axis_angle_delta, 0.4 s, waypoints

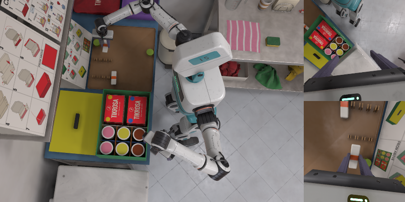R 497 -476 95, 1 1 -100, 96 -29 1, 34. L 336 330 494, 0 0 -100, -64 77 0, 128. Base. Camera 434 482 1836, -9 -28 -96, -98 22 3

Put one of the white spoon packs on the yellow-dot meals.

right position: 0.3 5.6 5.7; rotation: -0.02 0.05 -1.00 10.3; gripper: 3.0
left position: 0.0 0.0 0.0
base: 0.0 0.0 0.0
